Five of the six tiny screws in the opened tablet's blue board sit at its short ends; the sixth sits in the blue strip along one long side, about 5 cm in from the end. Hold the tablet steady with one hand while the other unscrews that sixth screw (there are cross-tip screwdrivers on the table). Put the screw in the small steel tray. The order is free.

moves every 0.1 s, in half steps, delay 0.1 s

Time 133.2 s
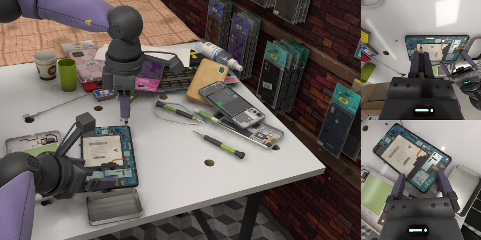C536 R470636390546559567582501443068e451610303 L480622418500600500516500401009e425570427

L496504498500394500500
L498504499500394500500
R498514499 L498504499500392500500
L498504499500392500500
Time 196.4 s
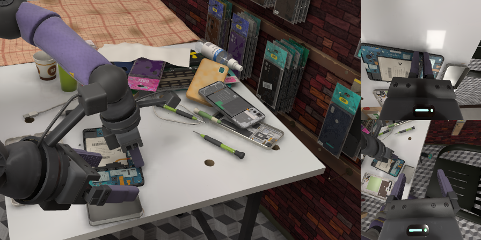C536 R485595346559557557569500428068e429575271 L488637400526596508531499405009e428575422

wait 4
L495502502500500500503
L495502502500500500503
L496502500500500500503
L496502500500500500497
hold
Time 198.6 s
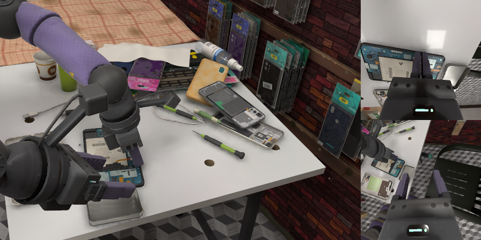C536 R486596346559557557569501428045e429575271 L488637400526596508531500405003e428575422

R496498500500500500462 L495488491
L492488483
L489490471
L487490461
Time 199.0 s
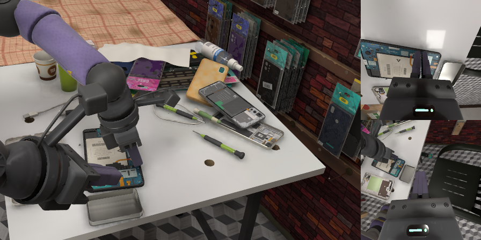C536 R485595346559557557569501428000e429575271 L488635397526596508531500405003e428574421

L485492456
L485494456498500499509e508492473
L485496456498500499507
L485496456
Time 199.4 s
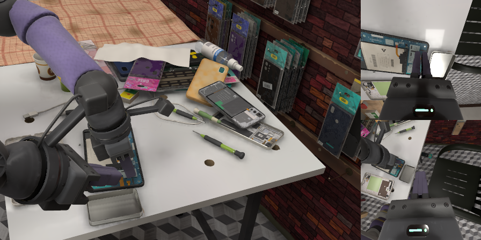C536 R485595346559557557569501428000e429575271 L485634388527596508531499405003e429571417

L488498455
L488498455
L488500459
L487502465
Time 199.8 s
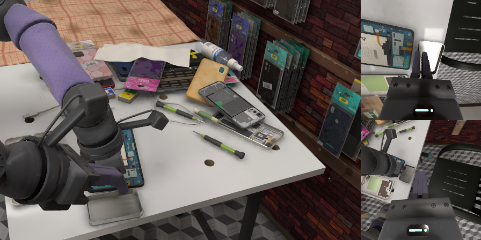C536 R485595346559557557569501428000e429575271 L483634377527596508531499405003e430571411

L490508478
L494512489
L495512496
L496510498
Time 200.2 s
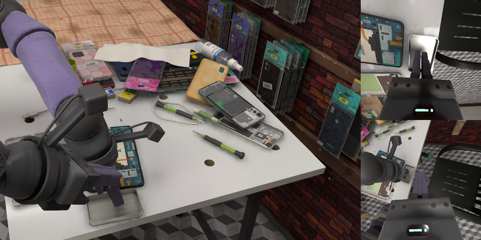C536 R485595346559557557569501428000e429575271 L482636373526596508531499405003e431572407

L496508500
hold
L497500503
hold
hold
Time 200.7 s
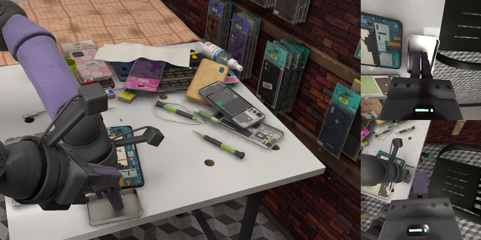C536 R485595346559557557569501428000e429575271 L482638373527596508531499405003e431573407

hold
hold
R497498503
hold
R497498503
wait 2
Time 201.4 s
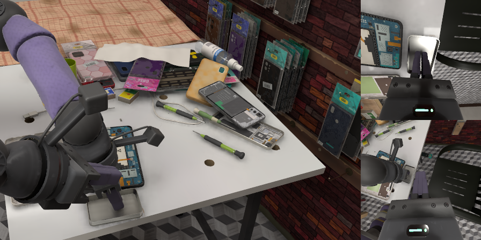C536 R485595347559557557569501428000e429575271 L482638373527596508531499405003e431573407

L497500501
L497502501
hold
L496500500501500498512
hold
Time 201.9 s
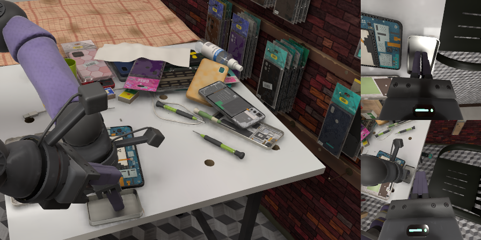C536 R485595347559557557569501428000e429575271 L482638373527596508531499405003e431574406

L497498503500500500500
L497498503
hold
hold
L496494500
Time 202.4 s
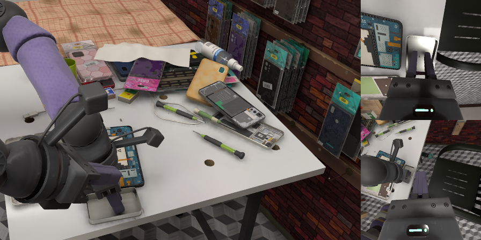C536 R485595347559557557569501428000e429575271 L482638373527596508531499405015e431573406

L496488500
L495480502
L491472505500500500517
L488464508
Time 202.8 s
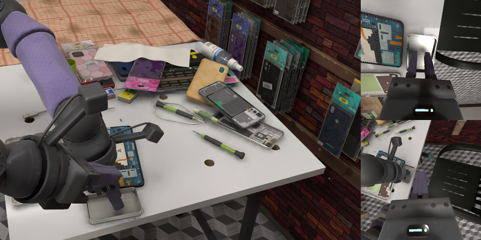C536 R485595347559557557569501428000e429575271 L482635373527596508531499405015e431572407

L484460510
L485466508
L487476505
L491488505
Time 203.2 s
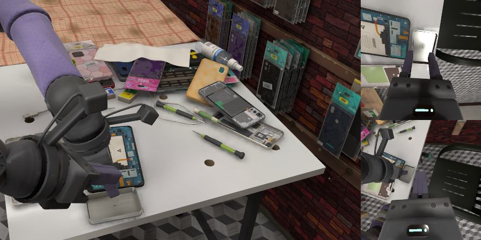C536 R485595347559557557569501428000e429575271 L479628375527596508531499405032e430567410

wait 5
L497500501
hold
L497498501
hold
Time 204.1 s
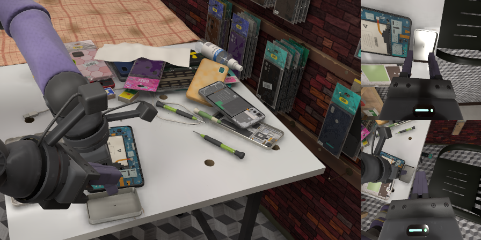C536 R485595347559557557569501428000e429575271 L479627375527596508531499405032e429566411

L497498501
L494498508501500498468
L485500522501500494500
L477500545504500486500
L466500568507502479500
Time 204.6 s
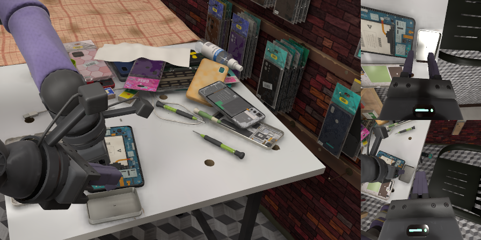C536 R485595346559557557569501428000e429575271 L477627378530595509531499405022e428565413

R495500506 L457500584510502474500
R494506513498498499500 L453500591508502473500
R496516527498494499500 L453500593508502473500
R495530548500490500500 L451502592509502471500
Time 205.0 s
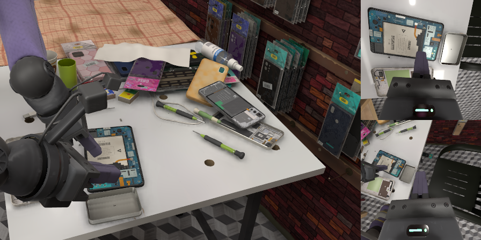C536 R485597349558557557570500429000e430576272 L469627397548587513529499404000e420559429

R494542566500486500500 L452502590511502472500e436524581
R492548575497484501500 L455500587510502474500e423550586
R491548577497484501500 L462500573508500477500e425560571
R490548579498484499500 L472500551505500485500e438548548
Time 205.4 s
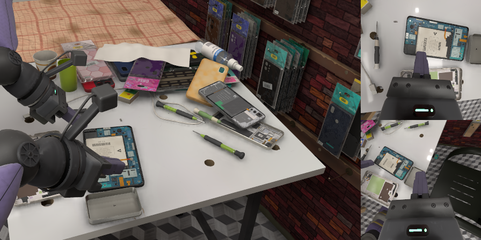C536 R484606364551559563577500437000e442585279 L459628415565574517527499404000e405564448

R492550580498484499500 L484500530504500491500
R492550578497482501500 L491500514
R492548575499482502500
R491546573500484500500e522532563
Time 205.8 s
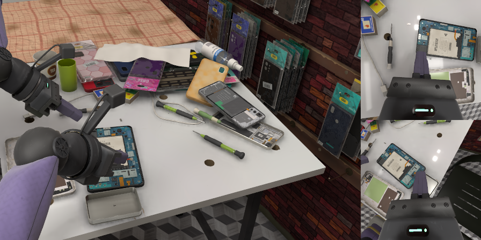C536 R483618381542560568585500447000e451597293 L456628421570569519527499404000e396571454

R492538560500488500500
R494526541500492500500
R496516522500494500500
hold
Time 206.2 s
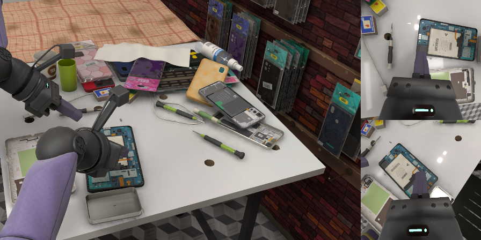C536 R482625393536560571589500455000e455603304 L456628421569569519527499404000e396570454

hold
hold
R498498499
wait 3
R498498499
R499498497 L501498498
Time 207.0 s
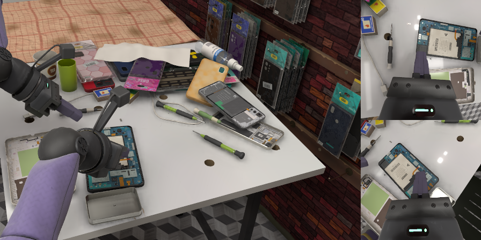C536 R482626394536560572589500455000e455603305 L456628421570569519527499404000e396570454

hold
hold
hold
R500504500 L496504498
R501512503 L497512497
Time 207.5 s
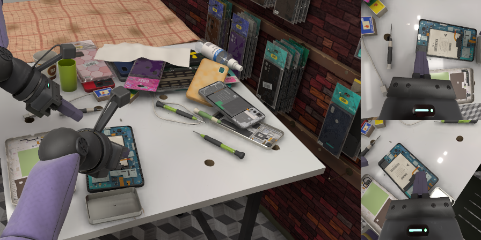C536 R482626393536560572589500455000e455603305 L457628421570569519527499404000e396570454

R503522503 L500520496e506528501
R503526503 L500526496e503540503
R501526503 L499526497
R499522502 L497524497
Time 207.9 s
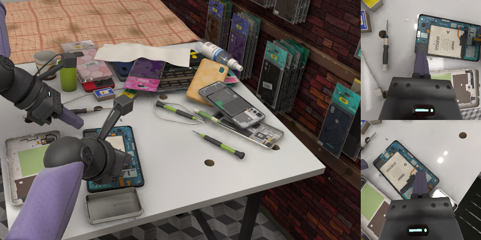C536 R484631394536560572589500455000e454605306 L457633420569569519527500404000e397576454

R497514501 L497520497
R498508499 L498514499
L498508499
L498506499
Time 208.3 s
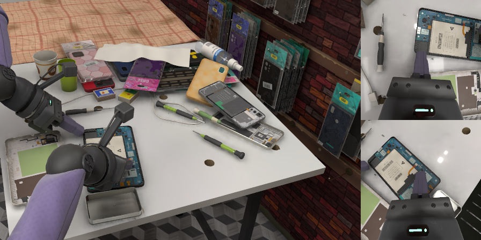C536 R484634395536560572589500455000e454607306 L457637420570569519527500404000e398579454

hold
hold
hold
R498502499
R498508499
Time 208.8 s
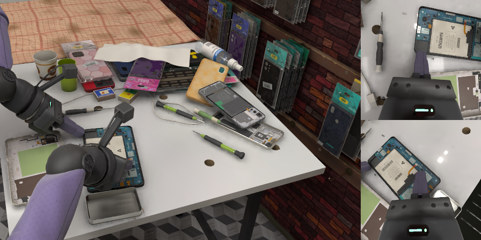C536 R484634395536560572589500455000e454607306 L457638420569569519527500404000e398580454

R498512499
R498512499
R498512499
R496514498
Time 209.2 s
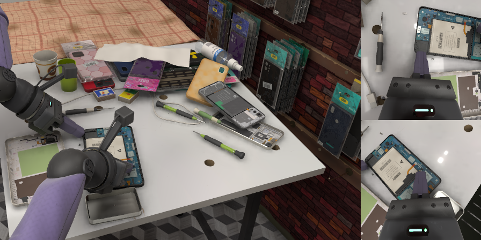C536 R484636395536559572590500455000e453608306 L457638420570569519527500404000e398580454

R499512497
hold
hold
L498498499
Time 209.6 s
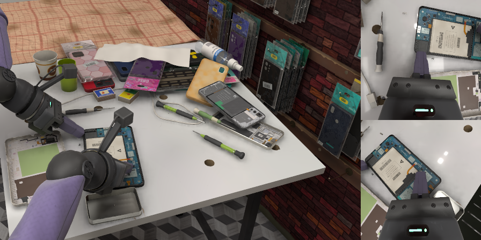C536 R484636395536559572590500455000e453608306 L457638420569569519527499404000e398580454

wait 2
L505498503
R496510498 L515498509501502498500
L525498518499508497500
L531498523499510497500e487506505
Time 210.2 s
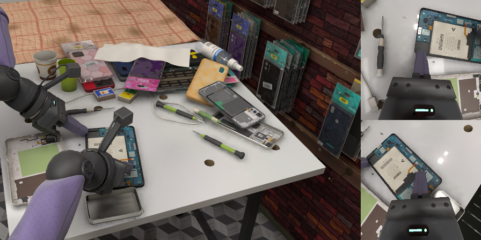C536 R484636395536559572590500455000e453608306 L459638422570569518525499403000e398580454

L537498526502510496500
L539500525502512496500
L541500521502512496500
R498510499 L542498519502510496500e505510498
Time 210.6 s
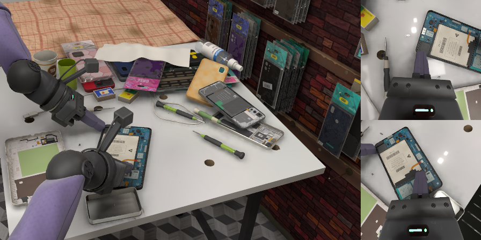C536 R484636395536559572589500455000e453608306 L468638427573567512517499401000e396580455

L543498516500510496500e511510494
L545498512500512496500
L545500508502512496500
L547500504502512496500
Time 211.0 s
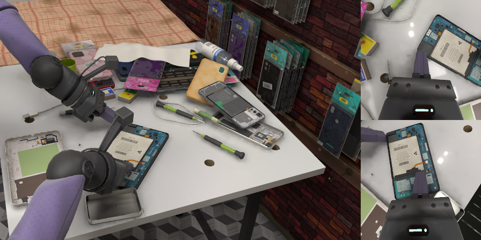C536 R484636395536559572589500455000e453608306 L478637430576565505508499400000e399581454

L548500500502512496500
L547500498500512496500
L545500492500512496500
L544500490502510496500
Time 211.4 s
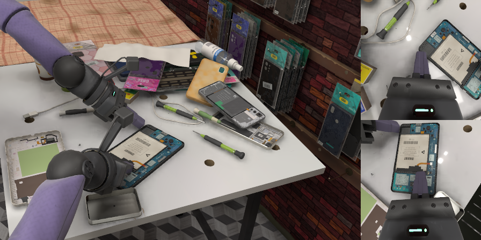C536 R484636395536559572589500455000e453608306 L489637431578563498498499400000e405581450

L544500485501510498500
L544498481499512497500
L540498481500512496500
L533500482500508496500
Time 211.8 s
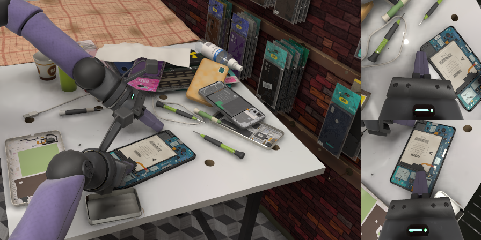C536 R484636395536559572589500455000e453608306 L499637427579561491490499401000e413580444

L519502487501506498500
L508502493
L500502496
hold
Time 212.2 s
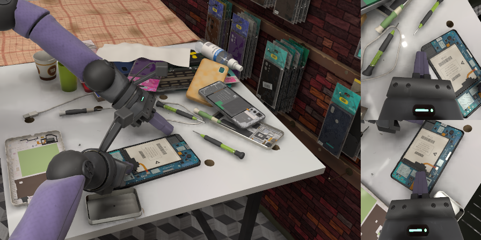C536 R484636395536559572589500455000e453608306 L503637426579560489486500401000e418580439

hold
R496502498 L494494499
R496492498 L488488503
R493474490 L473470505
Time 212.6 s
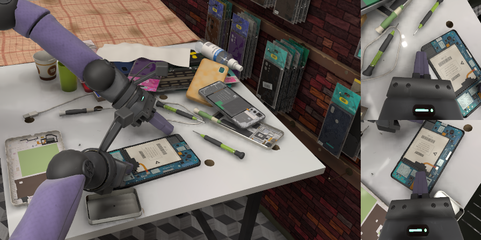C536 R484636394536560572589500455000e453608306 L503636426579560489486500401000e418579439

R489454477498500499540 L455454508500500500540
R482442454 L432442508
R478440437 L418436506e428466550
R476442429 L416434505
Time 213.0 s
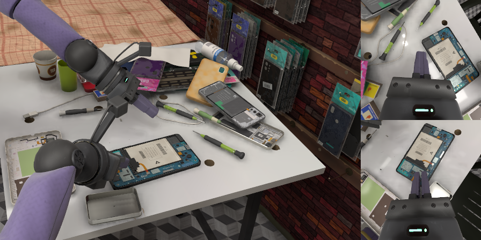C536 R481626387536560571589499455011e453603300 L492626428579560489486500401005e408573447

R477446430 L422440506
R482460443 L439456503e446486521
R488474464 L460472501
R494488484 L479486502
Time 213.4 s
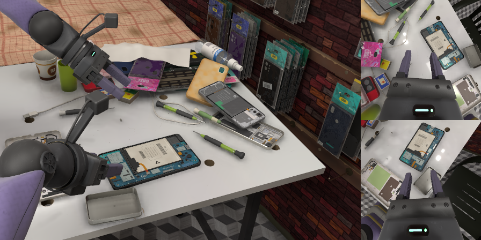C536 R477616374536560571589499455040e447593287 L478614429579560489486500401040e392567455

R498496495
hold
hold
hold
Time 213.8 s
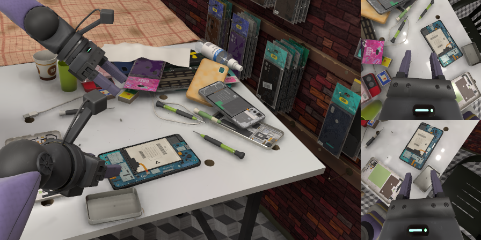C536 R477615373536560571589499455040e446591285 L477613429579560489486500401040e390567456

hold
hold
hold
hold
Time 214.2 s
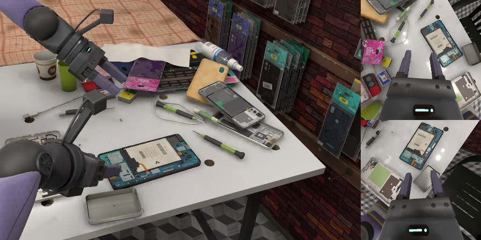C536 R477615373536560571589499455040e446591285 L477613429579560489486500401040e390567456

hold
hold
hold
hold
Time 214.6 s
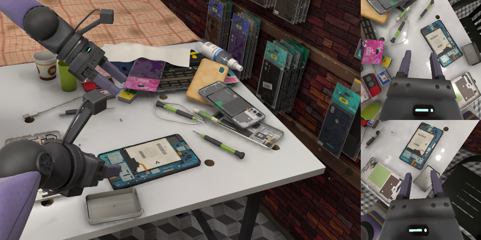C536 R477615373536560571589499455040e446591285 L477613429579560489486500401040e390567456

done
